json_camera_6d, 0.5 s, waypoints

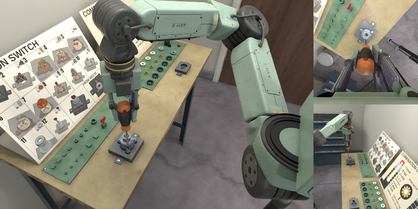R -83 21 594, -4 71 71, 97 -13 19, 30. Base. Camera 1457, 4 -71 -71
{"arm": {"position": [-0.083, 0.021, 0.594], "rotation": [-0.227, -0.695, 0.683, 0.973, -0.134, 0.187], "gripper": 0.030}, "base": [0.000, 0.000, 0.000]}

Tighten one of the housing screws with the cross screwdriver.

{"arm": {"position": [-0.083, 0.021, 0.593], "rotation": [-0.987, -0.138, 0.085, 0.157, -0.693, 0.704], "gripper": 0.021}, "base": [0.000, 0.000, 0.001]}
